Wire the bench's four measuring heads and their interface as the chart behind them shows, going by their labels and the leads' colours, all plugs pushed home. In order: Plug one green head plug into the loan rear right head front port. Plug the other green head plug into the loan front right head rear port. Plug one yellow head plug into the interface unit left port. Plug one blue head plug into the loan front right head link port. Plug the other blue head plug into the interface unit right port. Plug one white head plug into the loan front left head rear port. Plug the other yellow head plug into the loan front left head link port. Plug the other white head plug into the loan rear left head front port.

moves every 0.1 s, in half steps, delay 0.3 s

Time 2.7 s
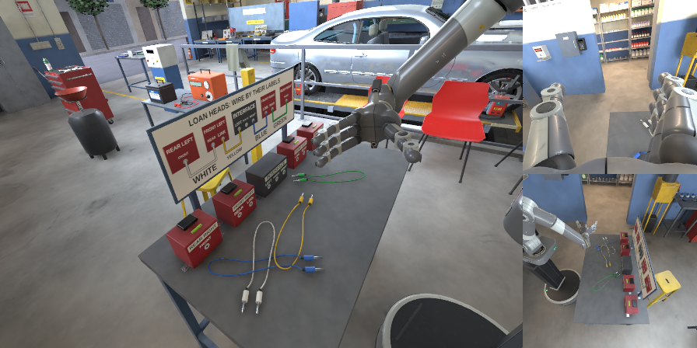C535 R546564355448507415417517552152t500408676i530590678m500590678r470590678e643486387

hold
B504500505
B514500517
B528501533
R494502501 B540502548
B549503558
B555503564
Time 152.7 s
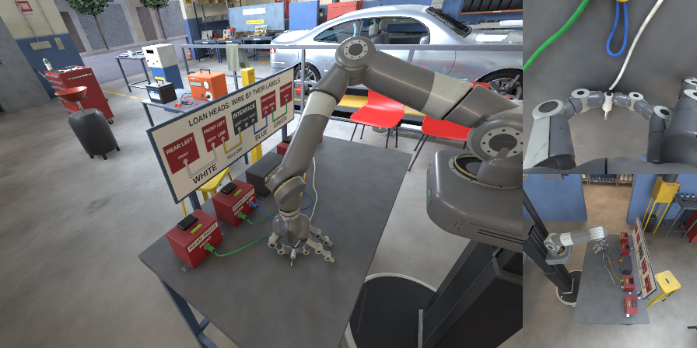C535 R513667369507600494599492485009t500481656i530619662m500513658r470618662e561535427

R502500499i500492505r500492505
R502490499i500492505r500492505
R503478501t500510495i500492505r500492504
R506460504
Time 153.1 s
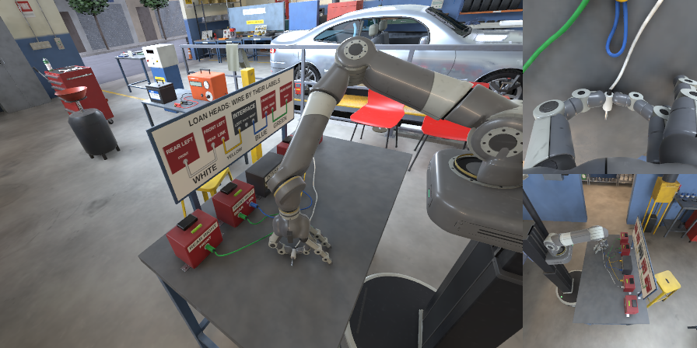C535 R513667369507600494599492485009t500481656i530610668m500513659r470609669e561534427

R514446510501504502500i500496502r500496502
R528434518500510506500r500496501e552446520
R541428526501514510500e573432525
R556432544503518516500i500498501e592422525
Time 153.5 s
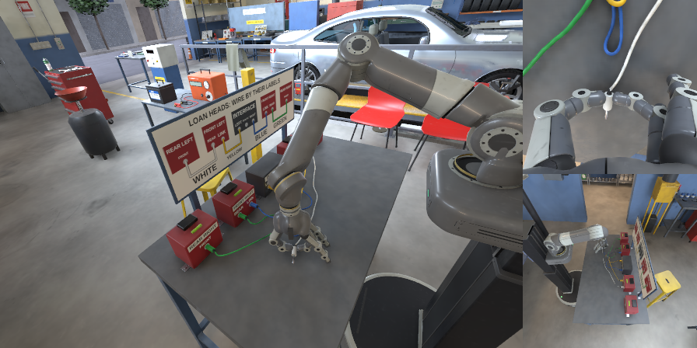C535 R514662369507600494599492485009t500482657i530601674m500513660r470598675e563531428

R563442558503522520500e607418521
R567460570504524522500e610422512
R568476578505526521500e604432501
R565486581507528519500e595442494
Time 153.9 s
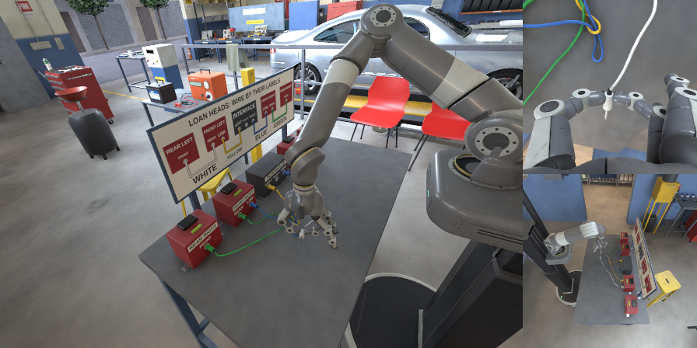C535 R520648374500600495597499477009t500482657i530599675m500513660r470594676e579515432

R565492581507530514500e585454489
R564494584504530505500e576466492
R562494584501532496500e570474494
R560492587499534490500e566482496
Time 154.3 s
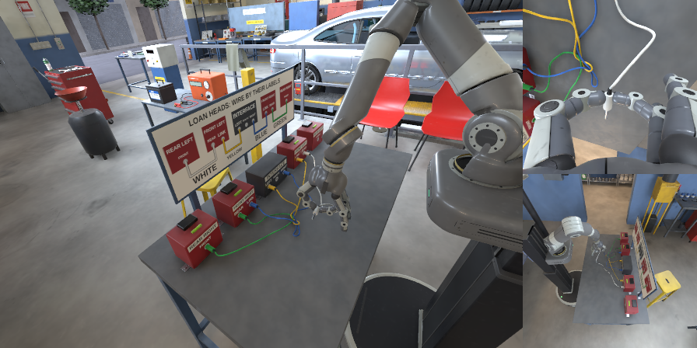C535 R535640390482598501590516459009t500482657i530598675m500513660r470594676e603499433

R562492586499534490500e564486496
R562492586500534494500e563486493
R562494586501534497500
R560494585503536501500
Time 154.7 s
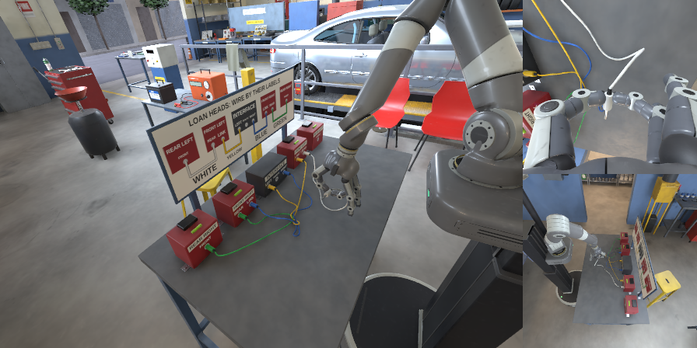C535 R550638412482598507574518436009t500482657i530598676m500513660r470594676e619493432

R558492586506536504500
R553494583509534507500e543486478
R548496583512534511500e534490484
R541498581515532514500e525492487
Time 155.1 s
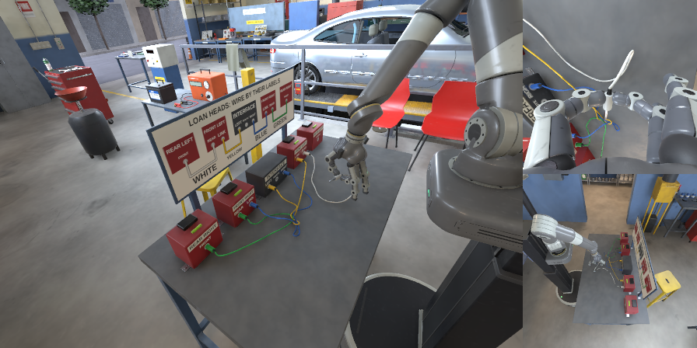C535 R563637429487599511558516420009t500482657i530598676m500513660r470594676e633490429

R534500579515530514500e527502497
R531500582515530514500e534514511
R529500589515532512500e540522522
R530500596508532510500
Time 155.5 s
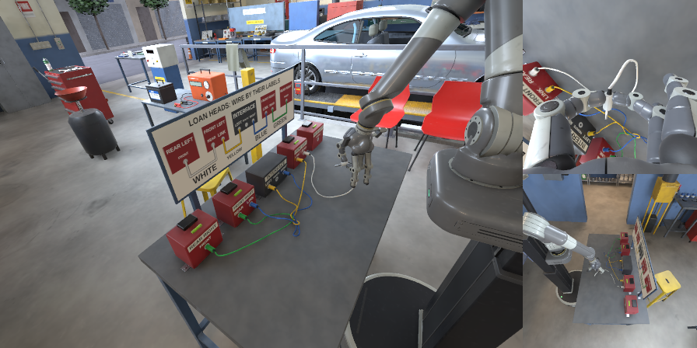C535 R575636450483596523530527409009t500482657i530598676m500513660r470594676e642488425

R528502598500532506500e523522522
R525500595492530503500e529530528
R523500589485528501500e542544536
R526500591483528500500e539550539
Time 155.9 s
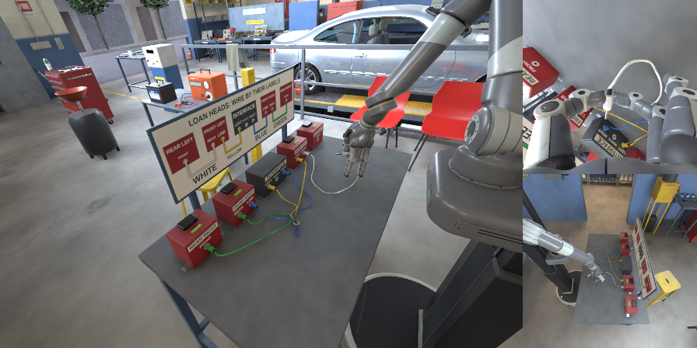C535 R582636470481592535505536407009t500482657i530598676m500513660r470594676e649492429

R526502597480526498500e530556542
R521504603477526500500
R514510605475526500500
R500516602477524500500
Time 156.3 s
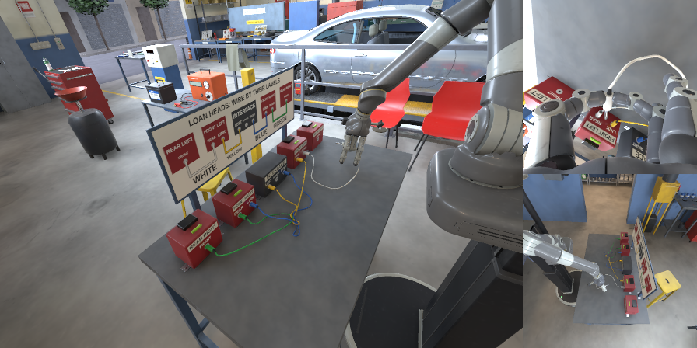C535 R588636491488595529483527405009t500482657i530598676m500513660r470594676e657501436

R482524593480522498500
R472532584482520498500
R464538578484518497500e435588555
R463542568488516496500e429586546
